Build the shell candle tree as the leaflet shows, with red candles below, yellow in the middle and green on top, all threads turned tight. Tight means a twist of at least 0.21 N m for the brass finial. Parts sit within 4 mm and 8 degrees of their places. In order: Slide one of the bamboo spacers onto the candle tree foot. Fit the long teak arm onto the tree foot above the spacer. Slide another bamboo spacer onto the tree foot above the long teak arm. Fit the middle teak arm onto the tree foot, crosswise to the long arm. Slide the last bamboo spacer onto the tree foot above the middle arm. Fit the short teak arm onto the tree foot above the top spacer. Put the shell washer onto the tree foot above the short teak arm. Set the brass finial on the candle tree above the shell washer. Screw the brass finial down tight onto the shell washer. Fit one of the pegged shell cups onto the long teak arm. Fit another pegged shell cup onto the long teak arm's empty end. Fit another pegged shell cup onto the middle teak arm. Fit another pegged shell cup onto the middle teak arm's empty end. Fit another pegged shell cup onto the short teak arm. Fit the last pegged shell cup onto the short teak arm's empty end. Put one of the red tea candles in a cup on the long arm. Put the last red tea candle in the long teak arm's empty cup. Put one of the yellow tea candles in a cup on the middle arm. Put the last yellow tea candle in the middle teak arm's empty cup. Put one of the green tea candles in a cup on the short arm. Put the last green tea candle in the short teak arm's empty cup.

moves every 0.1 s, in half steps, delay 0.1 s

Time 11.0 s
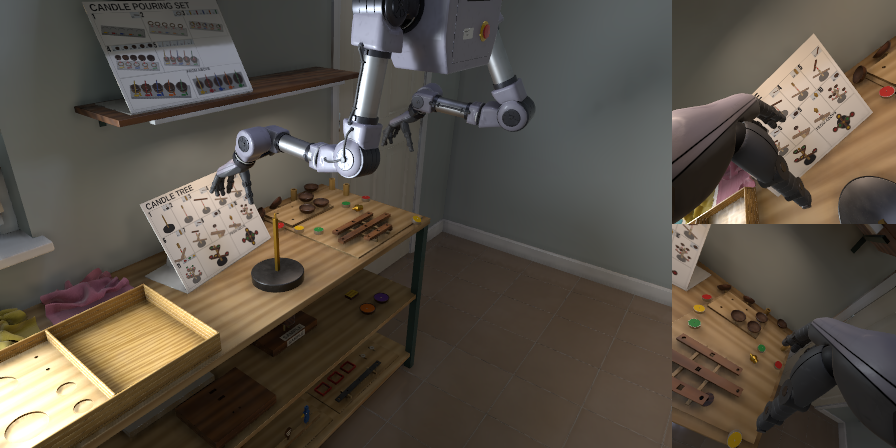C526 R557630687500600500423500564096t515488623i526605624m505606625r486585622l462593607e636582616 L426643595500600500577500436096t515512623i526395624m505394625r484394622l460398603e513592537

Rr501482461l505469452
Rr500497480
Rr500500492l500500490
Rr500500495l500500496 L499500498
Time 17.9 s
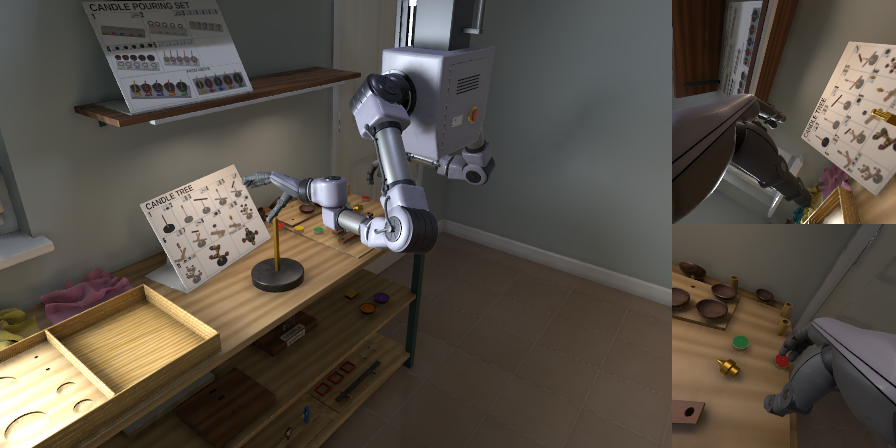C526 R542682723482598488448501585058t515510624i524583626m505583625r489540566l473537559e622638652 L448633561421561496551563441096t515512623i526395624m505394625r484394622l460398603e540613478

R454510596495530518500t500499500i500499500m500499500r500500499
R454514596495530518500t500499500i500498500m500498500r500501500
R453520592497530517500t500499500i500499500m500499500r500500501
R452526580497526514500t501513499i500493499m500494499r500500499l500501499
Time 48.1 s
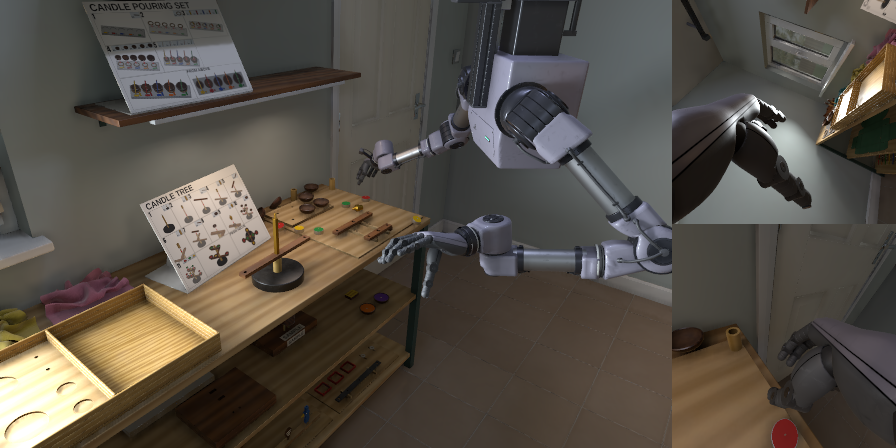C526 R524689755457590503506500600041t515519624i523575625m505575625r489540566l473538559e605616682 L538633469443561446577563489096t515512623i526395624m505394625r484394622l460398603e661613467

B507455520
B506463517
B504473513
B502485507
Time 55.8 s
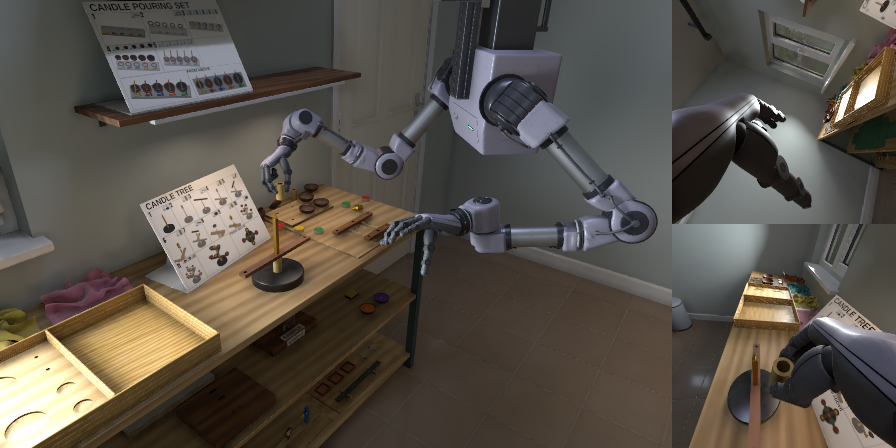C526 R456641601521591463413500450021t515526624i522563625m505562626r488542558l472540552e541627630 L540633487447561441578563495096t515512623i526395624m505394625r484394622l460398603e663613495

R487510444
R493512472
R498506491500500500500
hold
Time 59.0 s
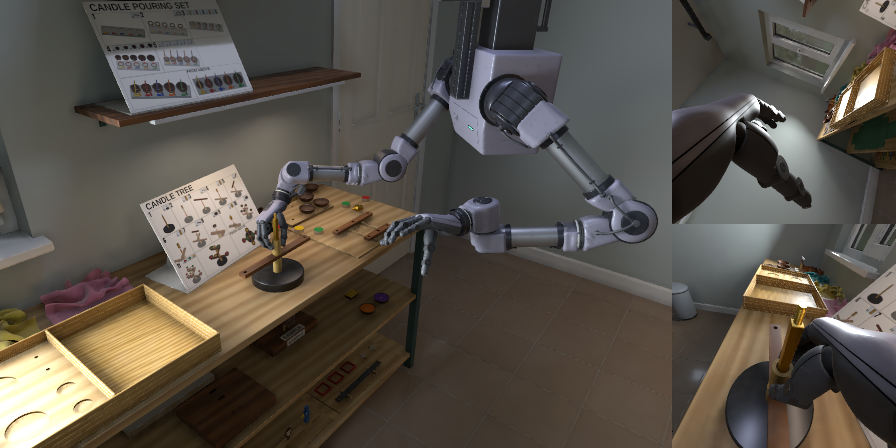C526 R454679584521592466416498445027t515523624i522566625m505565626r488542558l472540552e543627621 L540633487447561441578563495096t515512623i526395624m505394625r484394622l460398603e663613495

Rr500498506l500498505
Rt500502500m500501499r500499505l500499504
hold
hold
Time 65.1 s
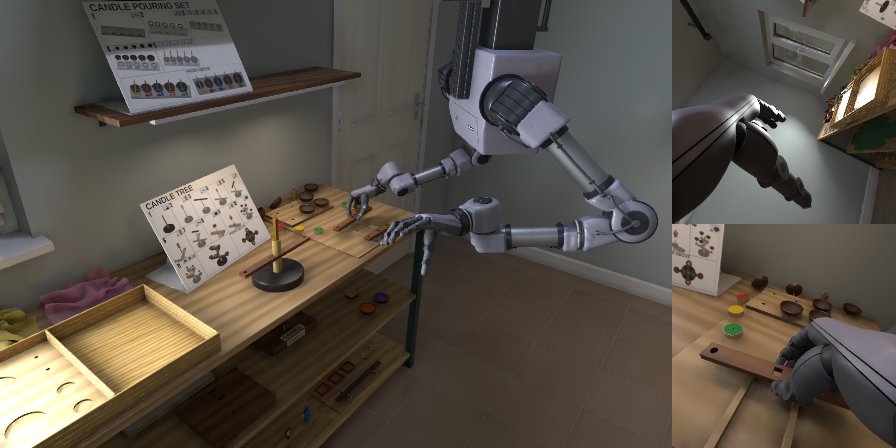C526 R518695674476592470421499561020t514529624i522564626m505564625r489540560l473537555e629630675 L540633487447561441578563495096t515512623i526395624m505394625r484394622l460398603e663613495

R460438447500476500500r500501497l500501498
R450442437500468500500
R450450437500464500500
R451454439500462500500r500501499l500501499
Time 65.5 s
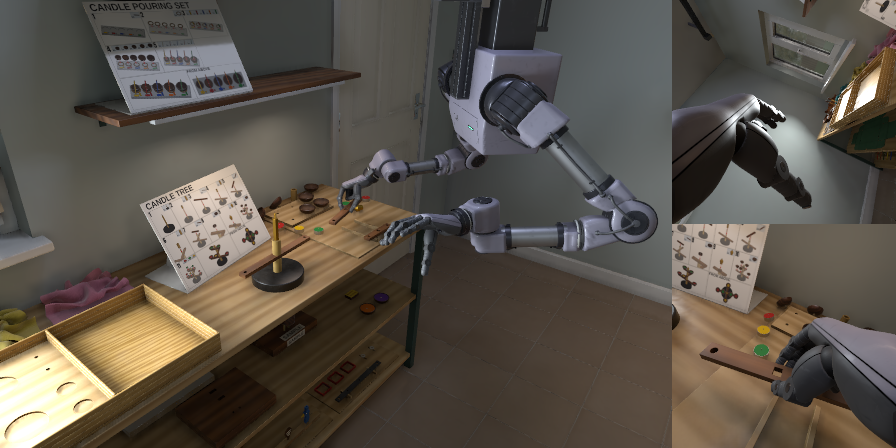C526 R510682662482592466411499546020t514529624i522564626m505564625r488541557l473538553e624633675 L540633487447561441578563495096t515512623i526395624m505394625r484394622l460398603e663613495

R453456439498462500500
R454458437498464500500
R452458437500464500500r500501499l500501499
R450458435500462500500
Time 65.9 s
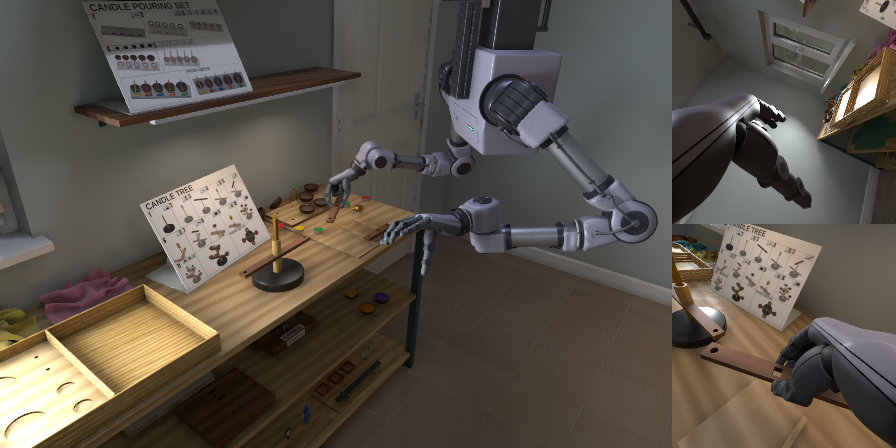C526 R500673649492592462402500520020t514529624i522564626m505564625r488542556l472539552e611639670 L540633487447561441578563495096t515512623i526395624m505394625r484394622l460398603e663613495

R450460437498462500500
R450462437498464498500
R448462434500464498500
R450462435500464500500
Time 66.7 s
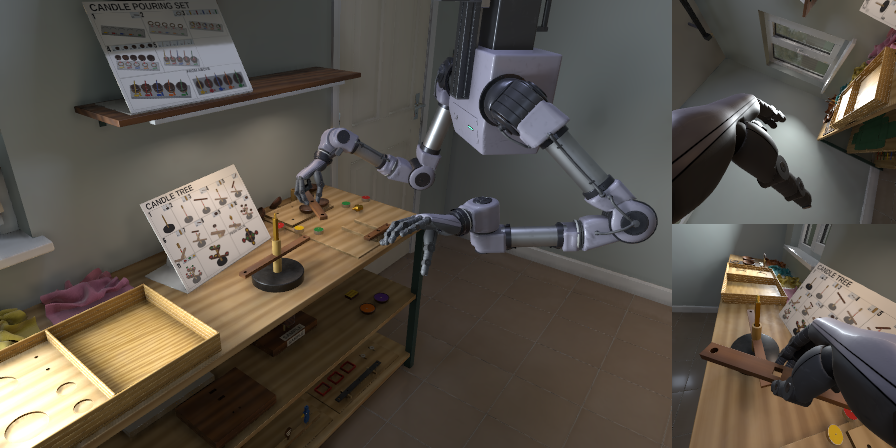C526 R479657620514592464406500465020t514529624i522564626m505564625r488543556l472540551e573643647 L540633487447561441578563495096t515512623i526395624m505394625r484394622l460398603e663613495

R449468432498464500500
R449468430498464500500
R449470430500464500500
R447470428500462500500
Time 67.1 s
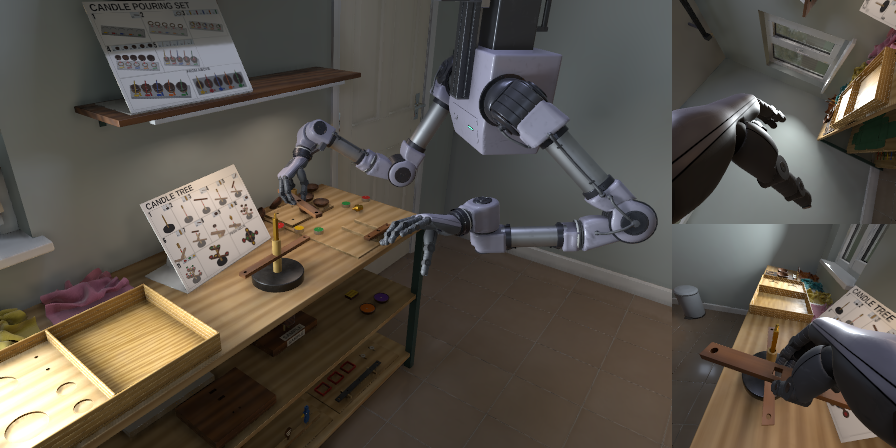C526 R469651606524592468420500440020t514529624i522564626m505564625r488543556l472540551e554636636 L540633487447561441578563495096t515512623i526395624m505394625r484394622l460398603e663613495

R447474430500464500500
R447480430500470502500
R451488431500478502500
R464500448500488502500
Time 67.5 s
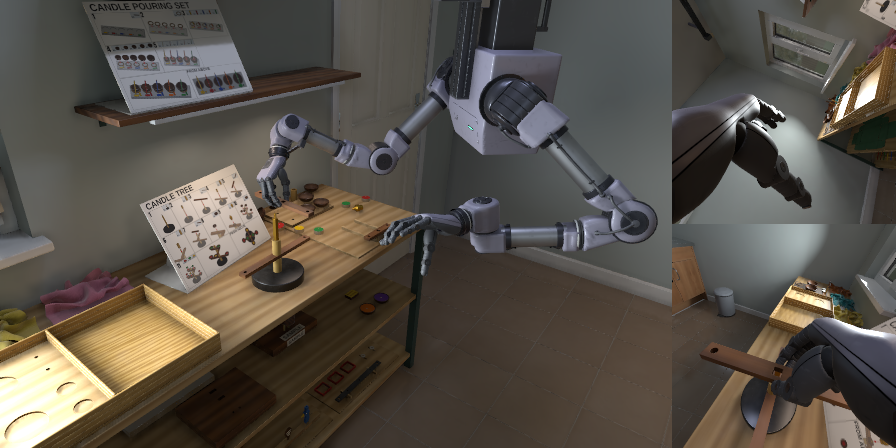C526 R458646590531592475437500422020t514529624i522564626m505564625r488543556l472540551e536622625 L540633487447561441578563495096t515512623i526395624m505394625r484394622l460398603e663613495

R479510471
R492512488502500500500
hold
Rt506531487i498481493
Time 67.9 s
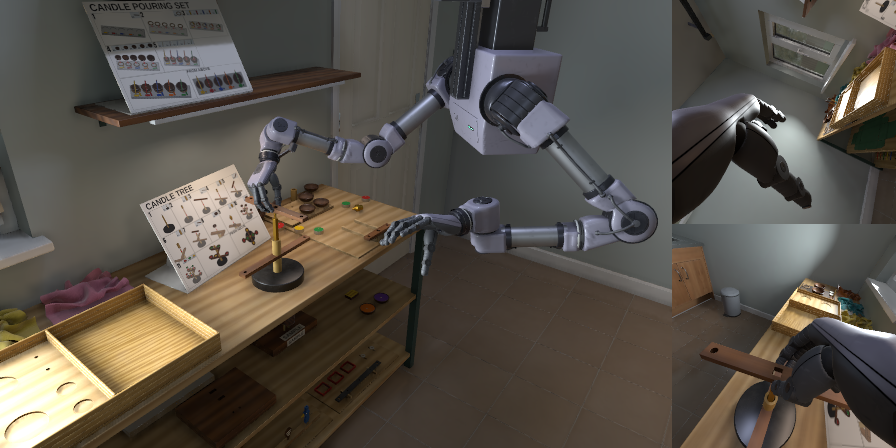C526 R454647585532592477440501420020t514529624i522564626m505564625r488543556l472540551e531615621 L540633487447561441578563495096t515512623i526395624m505394625r484394622l460398603e663613495

R500500502
R500502502
R498514502496502499500
R497526504494504499500
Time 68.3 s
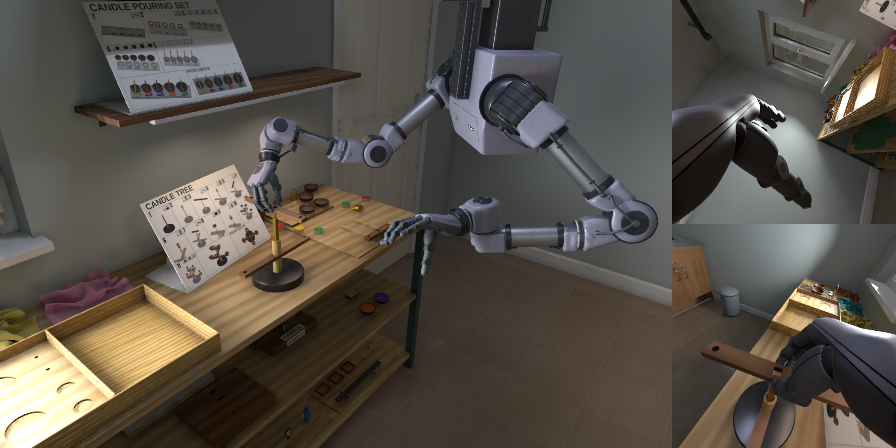C526 R454647585531592477440500420020t515529624i522564626m505564625r488543556l472540551e531615621 L540633487447561441578563495096t515512623i526395624m505394625r484394622l460398603e663613495

R497530504495506497500
R497528504
R498524502498502500500
R500516500
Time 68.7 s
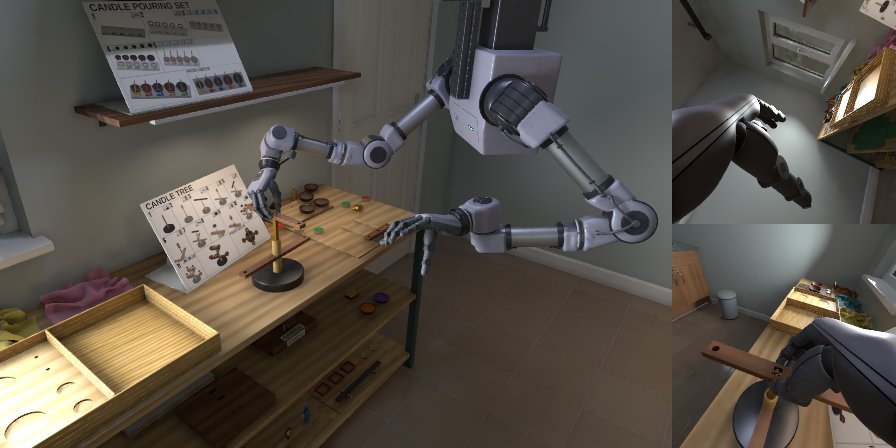C526 R453654585532591473438499422020t516529624i522564626m505564625r488543556l472540551e531616623 L540633487447561441578563495096t515512623i526395624m505394625r484394622l460398603e663613495

hold
R500504500
hold
hold
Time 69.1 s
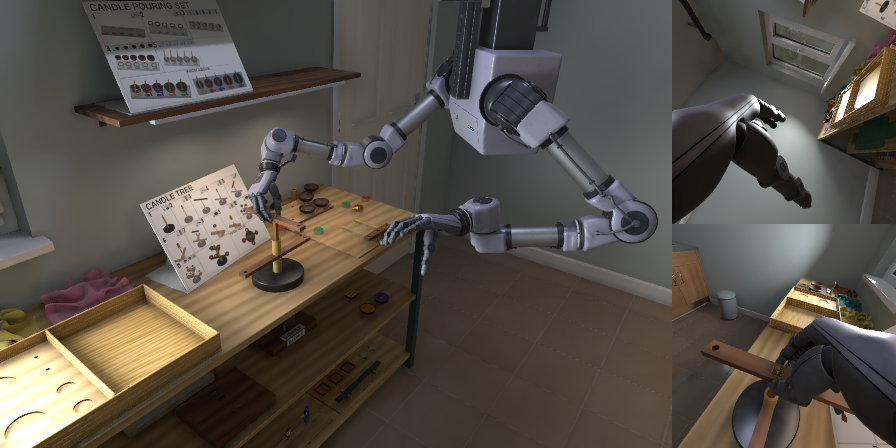C526 R453655585532591472437498422020t516529624i522564626m505564625r488543556l472540551e531616623 L540633487447561441578563495096t515512623i526395624m505394625r484394622l460398603e663613495

R500512500
R500528500500498500500
R500546500500494500500t503531488
R498556500500492500500
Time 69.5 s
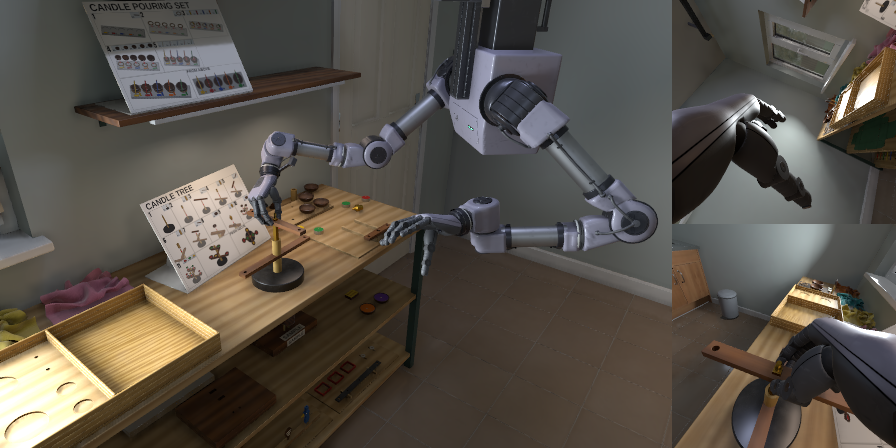C526 R453659585533591473438498421020t516529624i522564626m505564625r488543556l472540551e531616623 L540633487447561441578562495096t515512623i526395624m505394625r484394622l460398603e663613495

R498554500500494500500
R498542500500496502500
R500530500
R500520500500498500500
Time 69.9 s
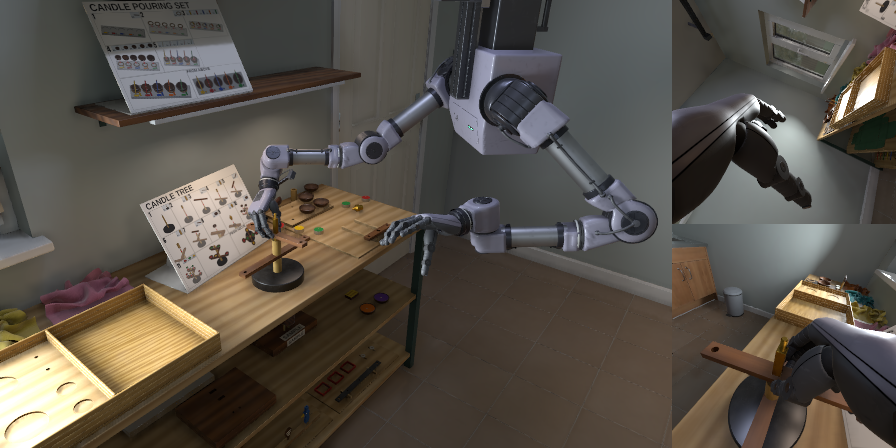C526 R453670585534590474442498419020t515529624i522563626m505564625r488543556l472540551e528613624 L540633487447561441578563495096t515512623i526395624m505394625r484394622l460398603e663613495

hold
R498502502
hold
R500500500
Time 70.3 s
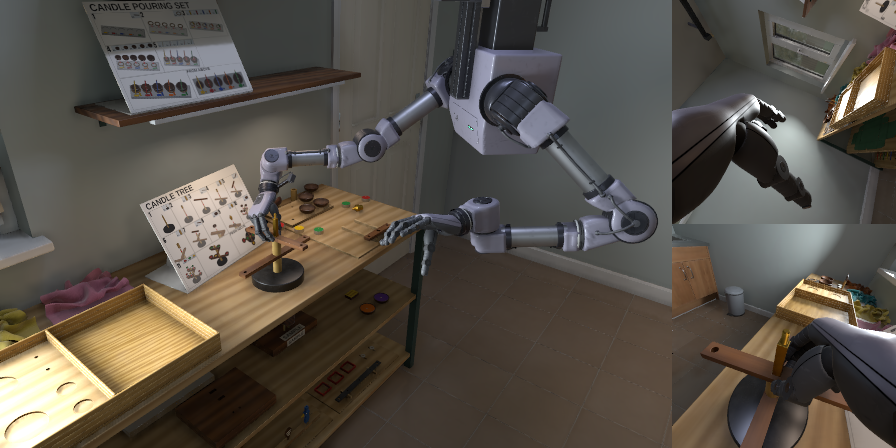C526 R453672585534590474443498418020t515529624i522563626m505564625r488543556l472540551e527611624 L540633487447561441578562495096t515512623i526395624m505394625r484394622l460398603e663613495

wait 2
Rt503524492i499485495m500490496
Rt501508498i500495499m500497499
Rt500499500i500501500m500501500
hold
Ri500501500m500501500
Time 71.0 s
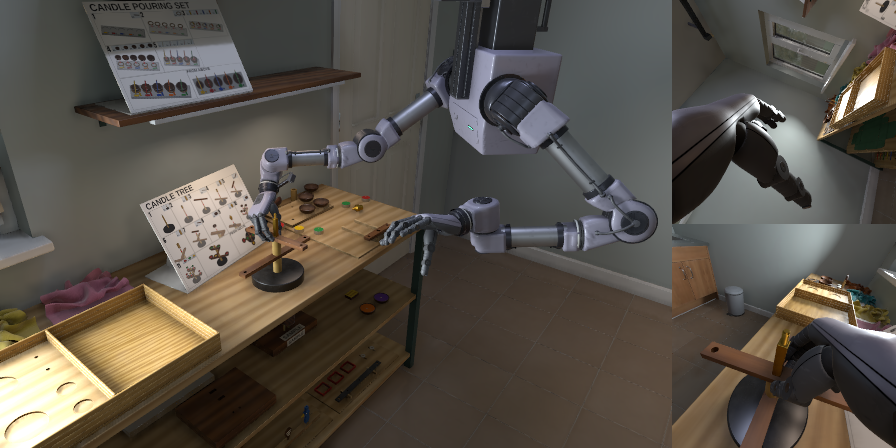C526 R453672585534590474443498418022t515527624i522564626m505565625r488543556l472540551e527611624 L540633487447561441578563495096t515512623i526395624m505394625r484394622l460398603e663613495

Rt500500499i500501500m500501500
Rt500498500i500503500m500503500
Rt500494500i501508499m500507500r500499503l500499502
Ri501506499m500506500r500499505l500498505
Rt500497500m500503500r500499505l501498506
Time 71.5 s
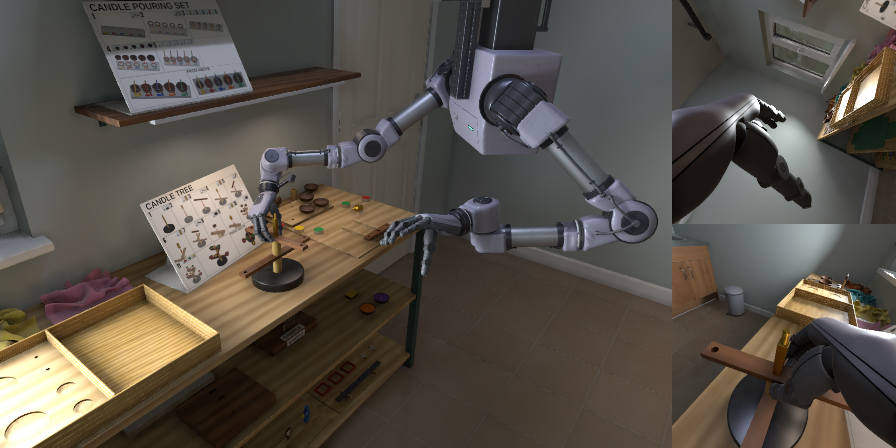C526 R453672585534590474443498418032t515523624i523570626m505570625r488542557l472539552e527611624 L540633487447561441578563495096t515512623i526395624m505394625r484394622l460398603e663613495

Ri500500501r500499506l500499505
Rt500501500i500499500m500499500r500499505l500500504
Rr500499504
hold
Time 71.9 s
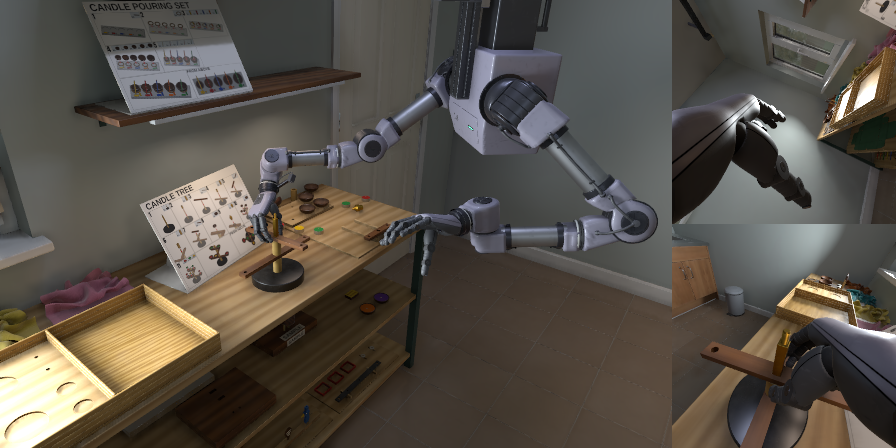C526 R453672585534590474443498418035t515522624i523572626m505572625r489541564l473538559e527611624 L540633487447561441578563495096t515512623i526395624m505394625r484394622l460398603e663613495

hold
R488486508t500496500i500504500m500504500r500500501
R476470518
R466456528
R466454534500506500500
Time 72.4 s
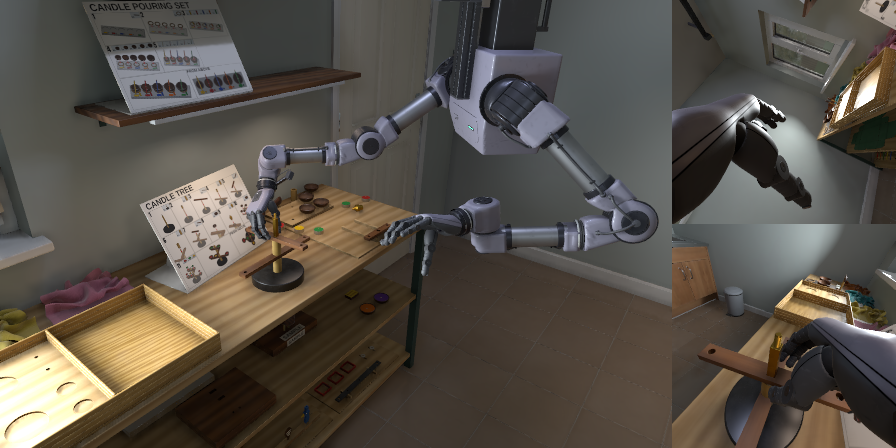C526 R451669587534590474443498418040t515519624i523574625m505574625r489540566l473538559e524608625 L540633487447561441578563495096t515512623i526395624m505394625r484394622l460398603e663613495

R476462546500518500500
R490476557500530500500
R504488562500538498500
R508492561500540498500
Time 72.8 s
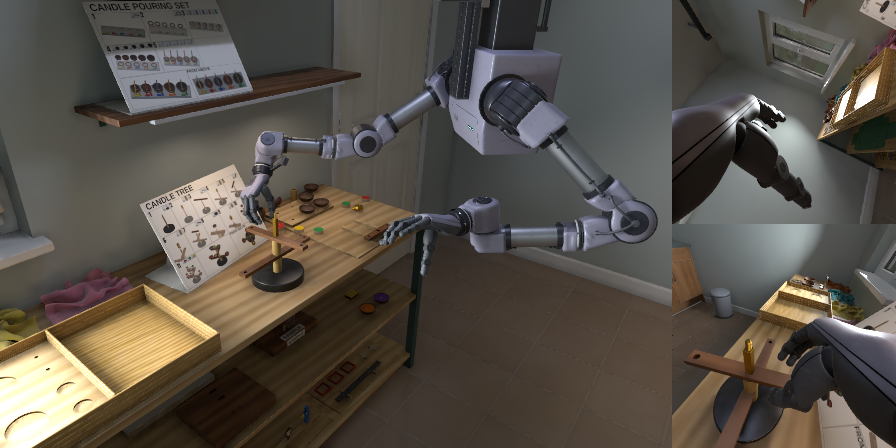C526 R445661596530591470433498426042t515518624i523575625m505575625r489540566l473538559e525611630 L540633487447561441578563495096t515512623i526395624m505394625r484394622l460398603e663613495

R508494559500540500500
R511498557500540500500
R513500556500538500500
R513502558500540500500
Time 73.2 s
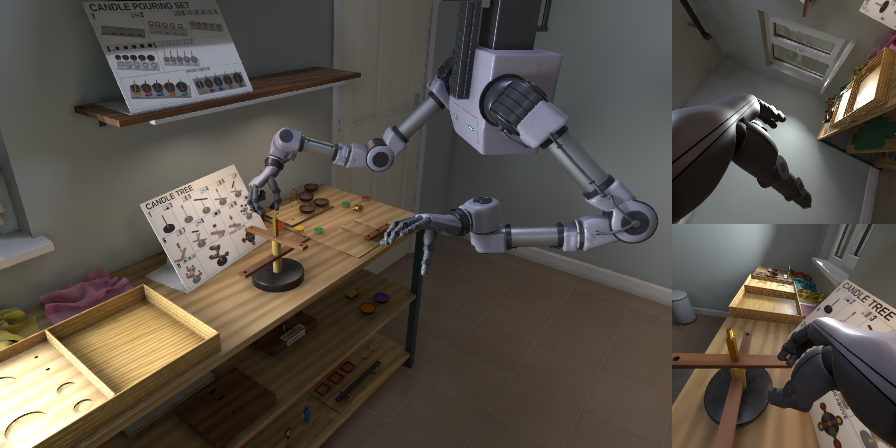C526 R447659609521591463414498449042t515518624i523575625m505575625r489540566l473538559e537624637 L540633487447561441578562495096t515512623i526395624m505394625r484394622l460398603e663613495

R513502556500538500500
R513502556500538498500
R515502556500538498500
R515504556500540500500
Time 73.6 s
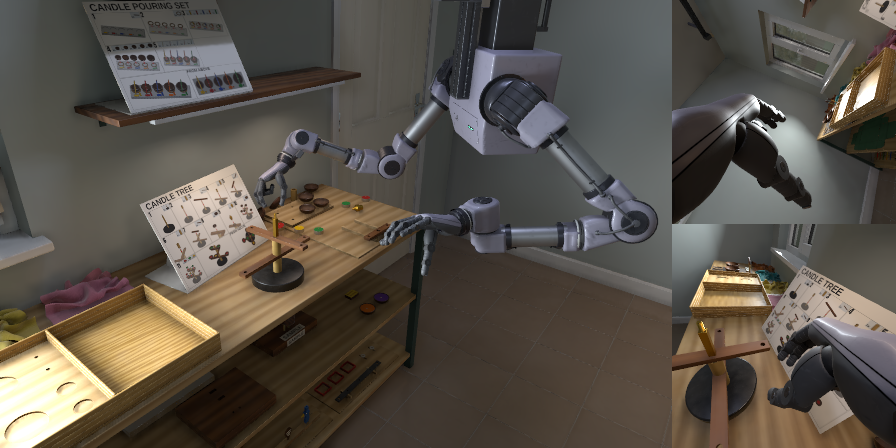C526 R449659621509591459403499475042t515518624i523575625m505575625r489540566l473538559e547632643 L540633487447561441578562495096t515512623i526395624m505394625r484394622l460398603e663613495

R515506554500540500500
R516504552500538500500
R515504554500536500500
R515504554500534500500
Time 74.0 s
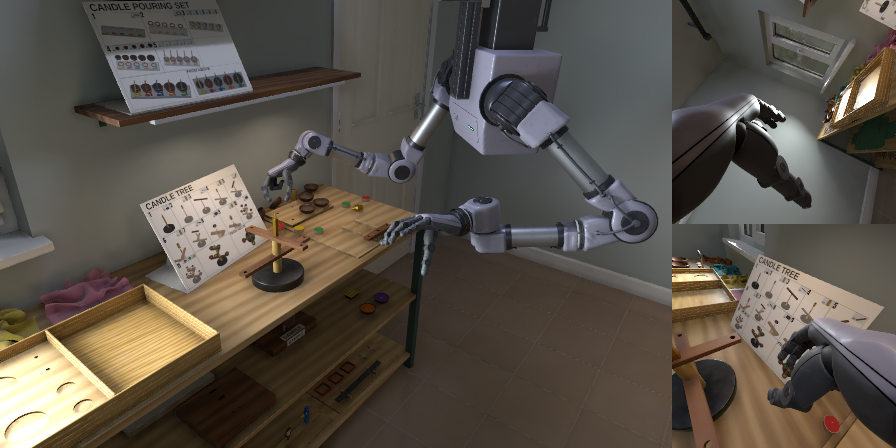C526 R452660633497590458400499505042t515518624i523575625m505575625r489540566l473538559e556637647 L540633487447561441578562495096t515512623i526395624m505394625r484394622l460398603e663613495

R515506548500526500500
R512506541500516500500
R507502524
hold
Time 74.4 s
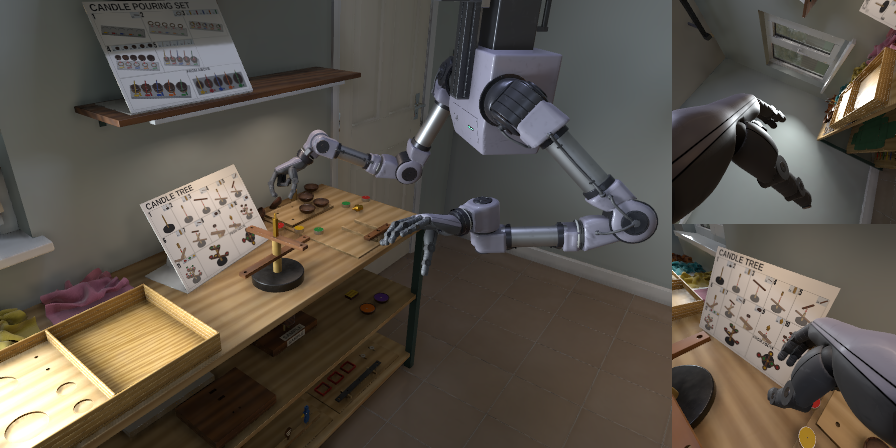C526 R455661643489590459403499524042t515518624i523575625m505575625r489540566l473538559e563639652 L540633487447561441578562495096t515512623i526395624m505394625r484394622l460398603e663613495

R500502500
hold
B501500499
B509499490
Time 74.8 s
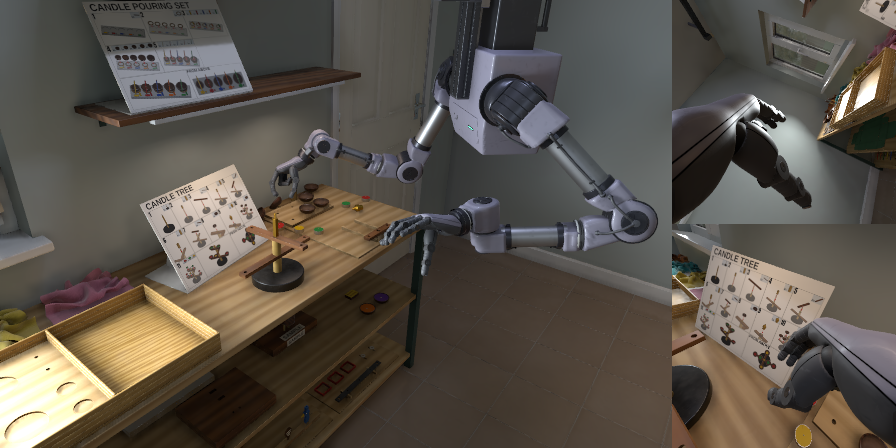C526 R455661644489590459403499525042t515518624i523575625m505575625r489540566l473538559e563639654 L540633487447561441578563495096t515512623i526395624m505394625r484394622l460398603e663613495

B523496474
B537492458
B548488445
B552487441
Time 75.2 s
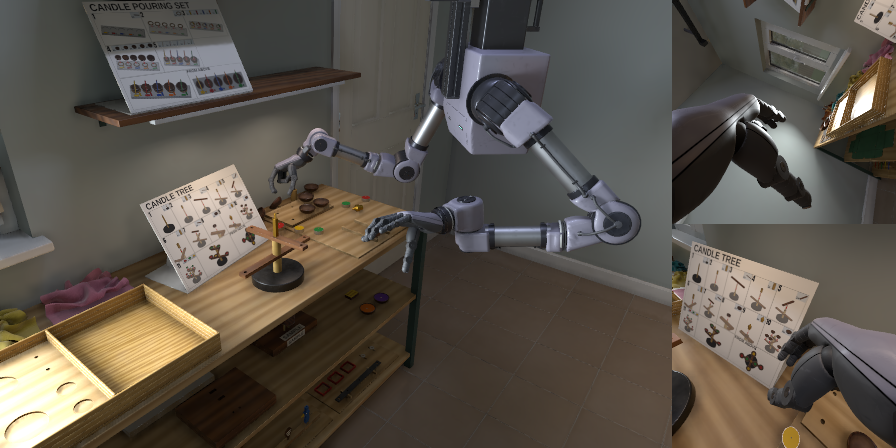C526 R451662655486590460405499531042t515518624i523575625m505575625r489540566l473538559e560639657 L525633493443561445577562489096t515512623i526395624m505394625r484394622l460398603e648613492

B550488444
B542490453
B528494468
B513497485
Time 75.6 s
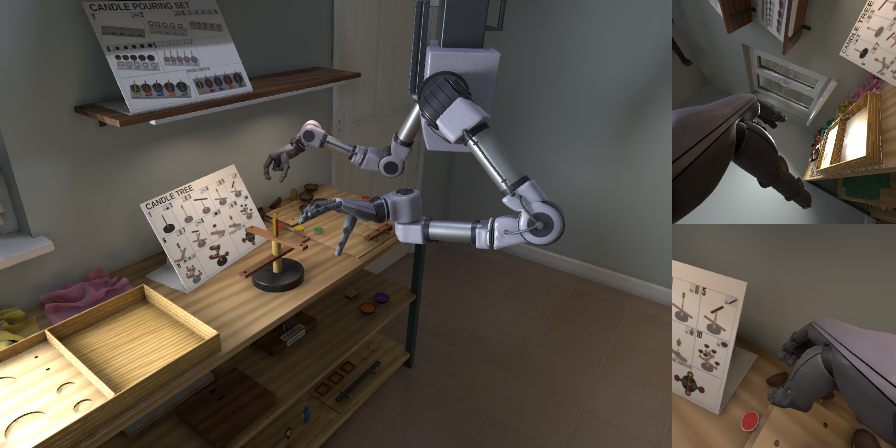C526 R442661685479590462411499547042t515518624i523575625m505575625r489540566l473538559e551639669 L489633512435561455574563477096t515512623i526395624m505394625r484394622l460398603e611613491

hold
hold
hold
R498498500
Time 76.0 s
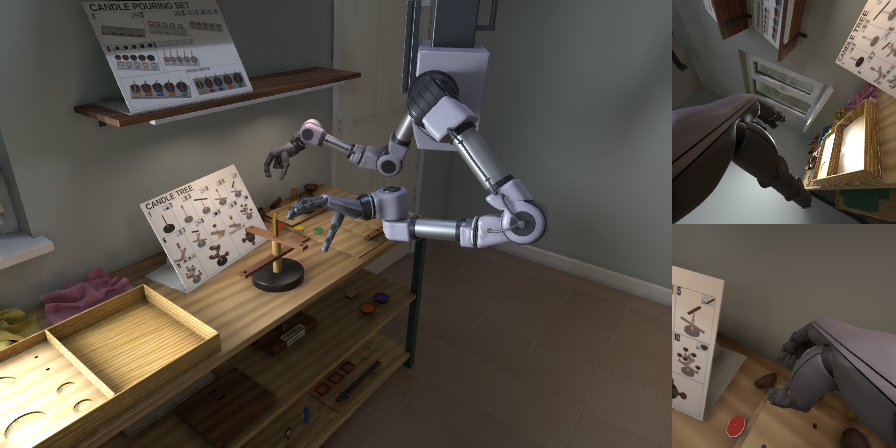C526 R443662689479590463413499549042t515518624i523575625m505575625r489540566l473538559e549639670 L484633515434561457574562475096t515512623i526395624m505394625r484394622l460398603e605613491

hold
hold
R511508519500506500500
R520514539500512500500
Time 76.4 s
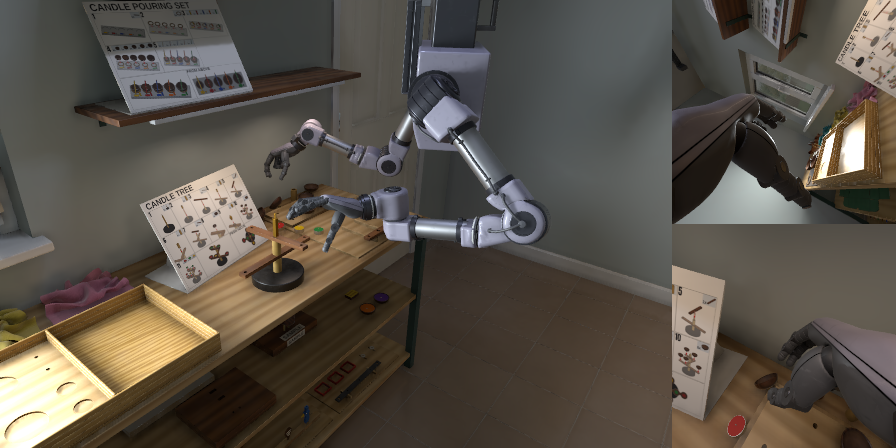C526 R442661689478590463413499549042t515518624i523575625m505575625r489540566l473538559e550639670 L484633515434561457574562475096t515512623i526395624m505394625r484394622l460398603e605613491

R527520551500522500500
R527520553500532500500
R529524550500538500500
R529524550500538500500
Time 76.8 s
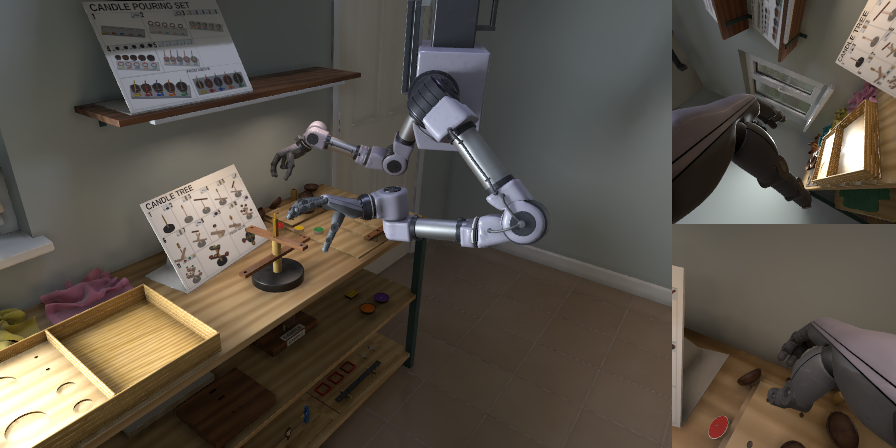C526 R447665699473590467422499562042t515518624i523575625m505575625r489540566l473538559e556640675 L484633516434561457574563475096t515512623i526395624m505394625r484394622l460398603e605613491

R529524552500540500500
R527524551500540500500
R525526551500540500500
R525526551502538498500
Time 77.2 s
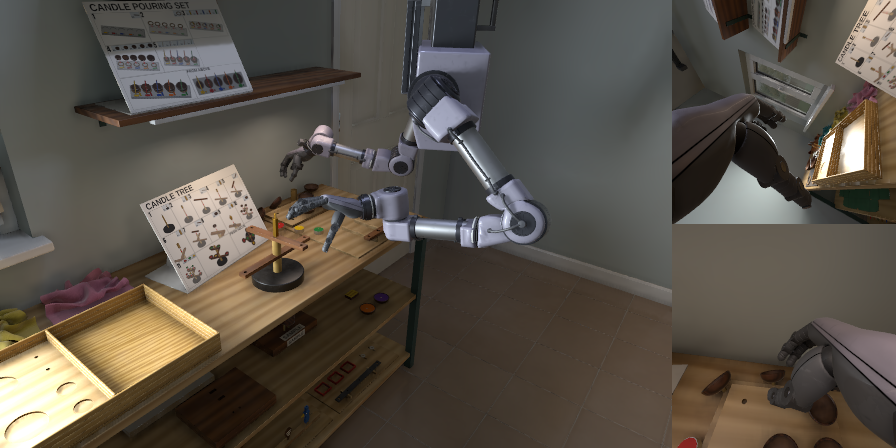C526 R453670711464590475443500582042t515518624i523575625m505575625r489540566l473538559e561641675 L484633516434561457574563475096t515512623i526395624m505394625r484394622l460398603e605613491

R525526551502538498500
R525528551500540500500
R523528549500540500500
R523530549500538500500
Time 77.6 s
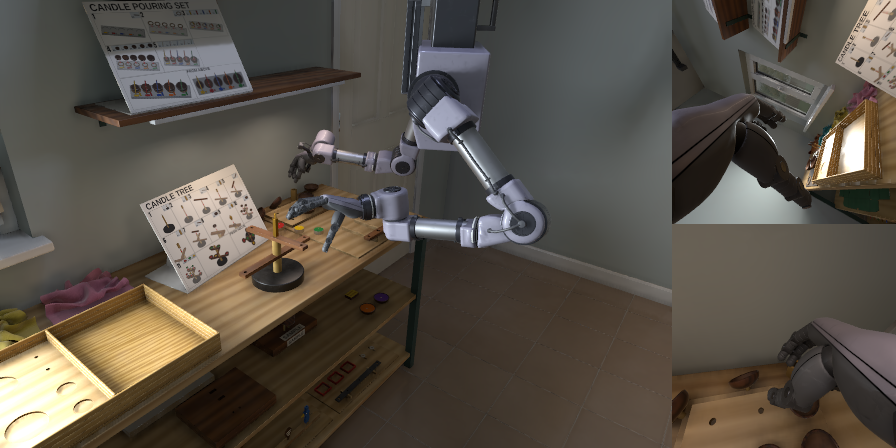C526 R458676722459590486469500595042t515518624i523575625m505575625r489540566l473538559e563641676 L484633516434561457574563475096t515512623i526395624m505394625r484394622l460398603e605613491

R519530549500538500500
R519534547502540500500
R515536545502538500500
R512542541500534498500
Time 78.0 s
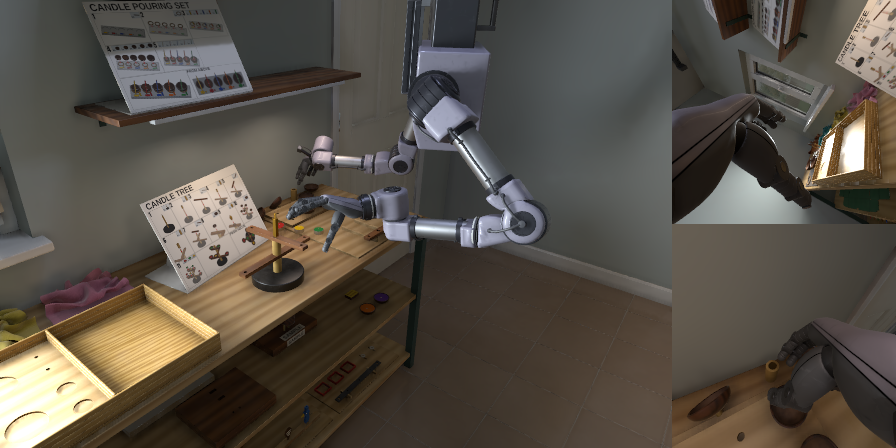C526 R463683733457590498497500600042t515518624i523575625m505575625r489540566l473538559e560640677 L484633516434561457574563475096t515512623i526395624m505394625r484394622l460398603e605613491

R504538532500522498500
R497532520500512500500
R496520508
hold
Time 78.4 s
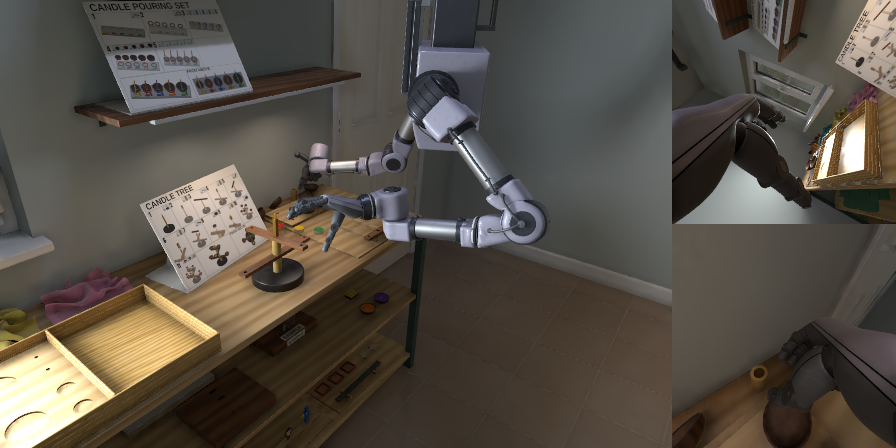C526 R464691740458590506515501599042t515518624i523575625m505575625r489540566l473538559e554638677 L484633516434561457574563475096t515512623i526395624m505394625r484394622l460398603e605613491

hold
hold
R488512501
R474524504
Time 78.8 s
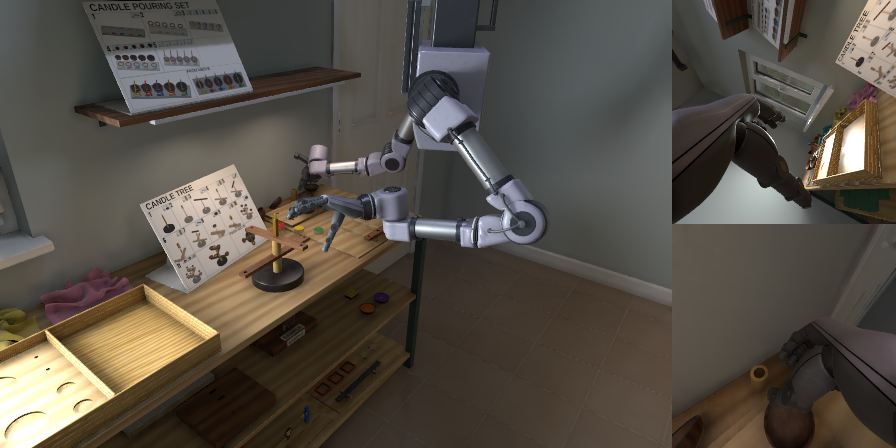C526 R464692741458590506515501599042t515518624i523575625m505575625r489540566l473538559e554638677 L484633516434561457574563475096t515512623i526395624m505394625r484394622l460398603e605613491

R466534504502502500500
R468540506
R476538503
R486528501
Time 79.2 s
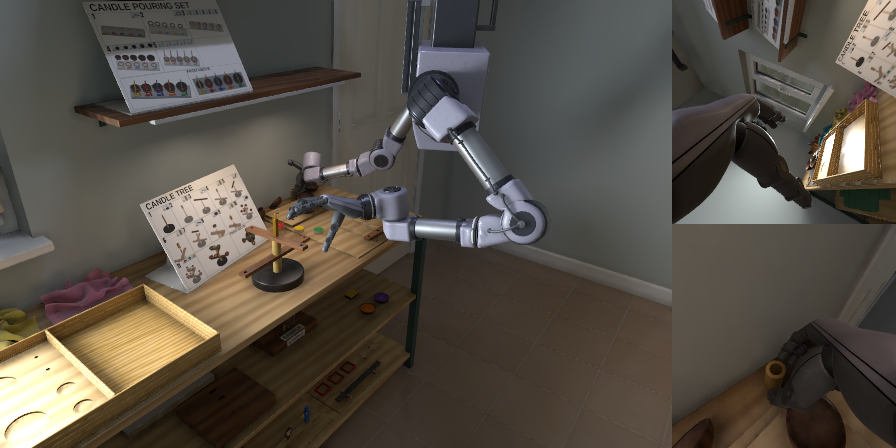C526 R457700742458591507516500599042t515518624i523575625m505575625r489540566l473538559e544635676 L484633515434561457574563475096t515512623i526395624m505394625r484394622l460398603e605613491

R494514500
hold
R500500500
R500500500500500498500
hold
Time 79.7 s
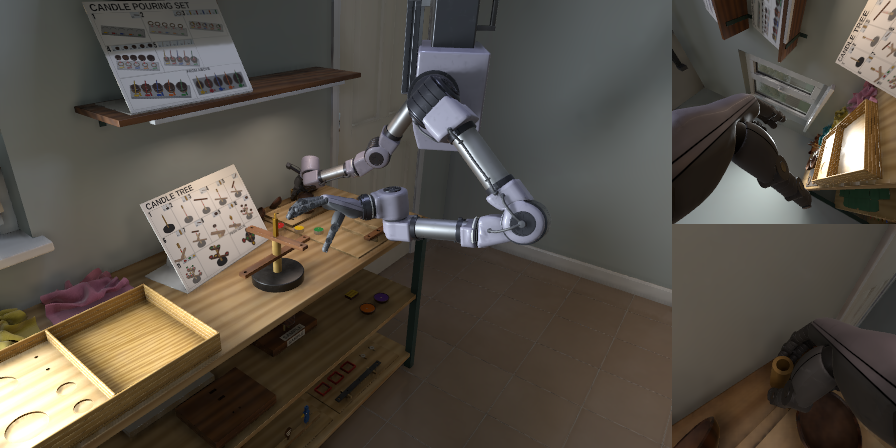C526 R456702742458591507516500599042t515518624i523575625m505575625r489540566l473538559e539633676 L484633516434561457574563475096t515512623i526395624m505394625r484394622l460398603e605613491

hold
Rt500502500i500499500m500499500
Rt500506500i500495500m500495500
hold
Ri500495500m500495500
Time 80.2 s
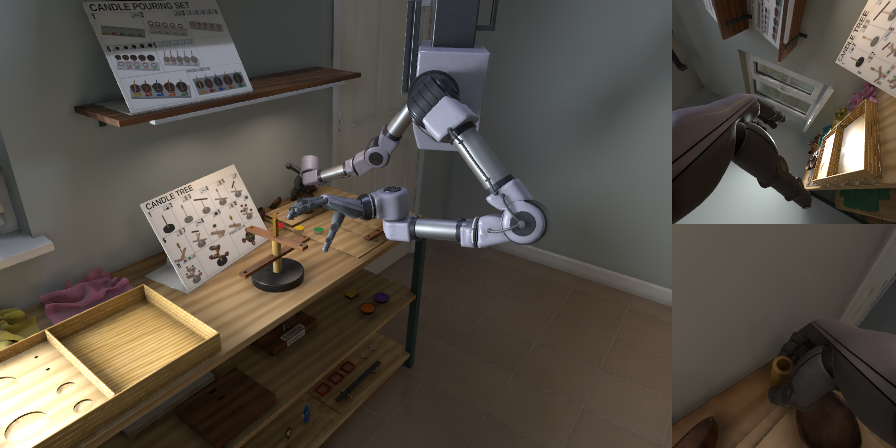C526 R456702742459591507516500599036t515521624i523572625m505573625r489540566l473538559e539633676 L484633516434561457574563475096t515512623i526395624m505394625r484394622l460398603e605613491

Rt500504500i500495500m500495500
Ri500495500m500495500
Rt500503500i500495500m500495500
Rt500504500i500495500m500495500
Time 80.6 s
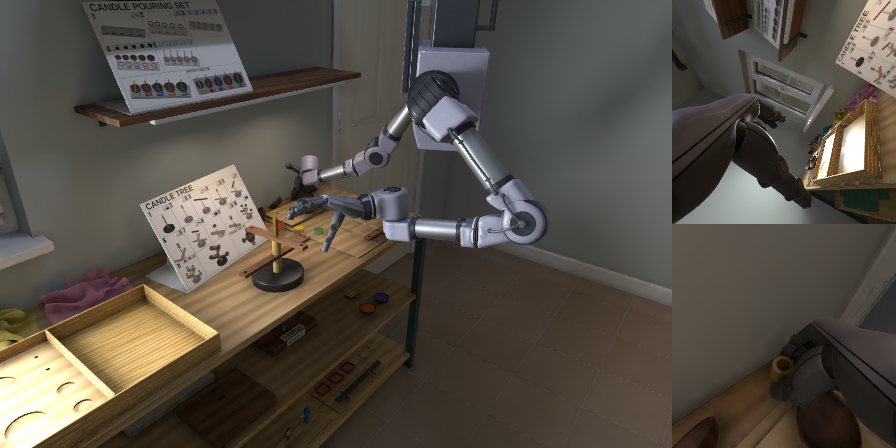C526 R456702742459591507516500599025t515526624i522566625m505566625r489540566l473538559e539633676 L484633516434561457574563475096t515512623i526395624m505394625r484394622l460398603e605613491

Rt500504500i500495500m500495500
Rt500499500i500500499m500495500
Rt501503499i500498499m500499499
Rt501509498i500497499m500499499r500500497l500500498
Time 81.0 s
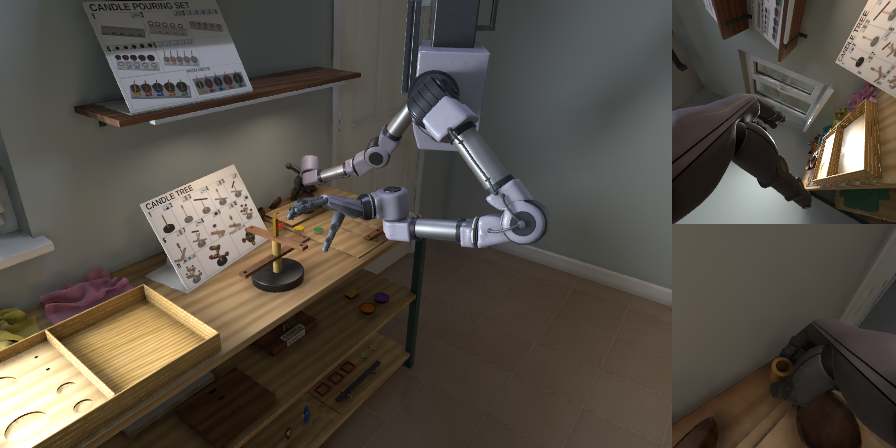C526 R456702742459591507516500599022t515525625i522564625m505562626r489540566l473538559e539633676 L484633516434561457574563475096t515512623i526395624m505394625r484394622l460398603e605613491

hold
R500490500i500496499m500498499r500500497l500500497
R500478500t501506499i500495499r500500497
R500462500m500497499l500500498
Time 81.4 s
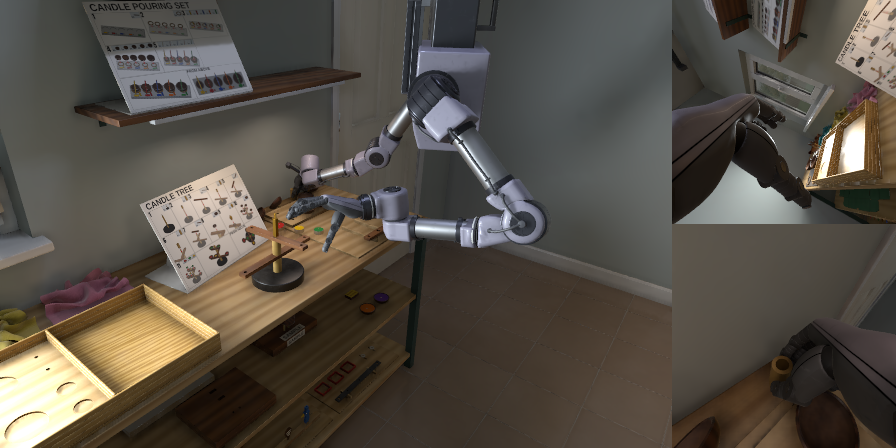C526 R456701742459591507516500599021t515528624i522565625m505563625r489540563l473538557e539633676 L484633515434561457574563475096t515512623i526395624m505394625r484394622l460398603e605613491

R500450496500496500500r500500497l500500498
R499442476500488500500
R499438452500482500500t500507498r500501497l500501498
R498444430500478500500
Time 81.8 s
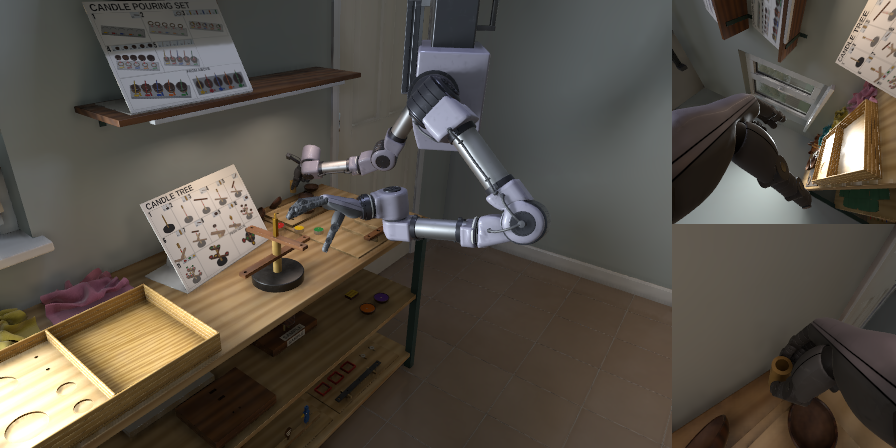C526 R455690738458591505511499599021t515528624i522564625m505562625r489540560l473538555e545636676 L484633516434561457574563475096t515512623i526395624m505394625r484394622l460398603e605613491

R497456420500476500500
R497466418500478500500r500501499l500501498
R497474422498480500500
R498484438498484500500
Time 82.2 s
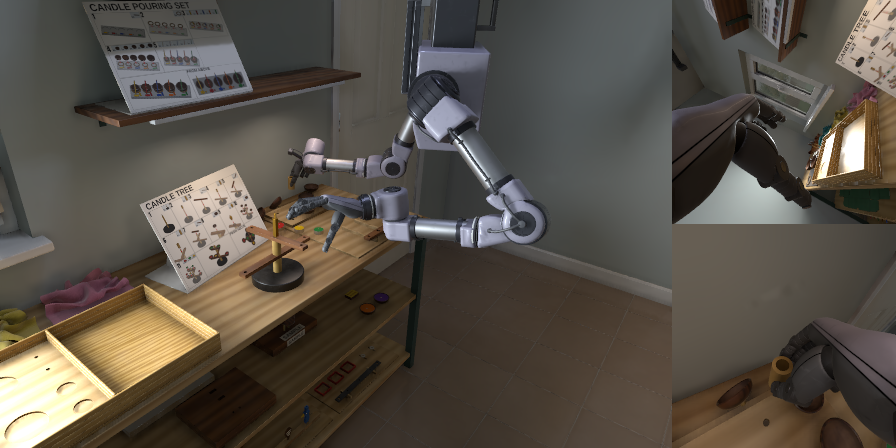C526 R455680721458591498494499600020t514528624i522564625m505562625r488542558l472539552e553641669 L484633516434561457574562475096t515512623i526395624m505394625r484394622l460398603e605613491

R498492460
R499496480500498500500
hold
hold
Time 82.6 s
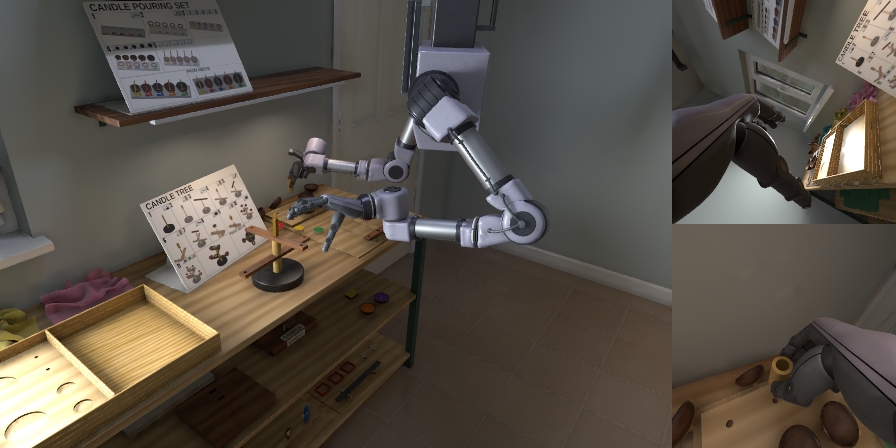C526 R455679713458591496489500599020t514528624i522564625m505562625r488542557l472540552e555642663 L484633515434561457574563475096t515512623i526395624m505394625r484394622l460398603e605613491

hold
B498502500
B493507500
B487514500
B480522500
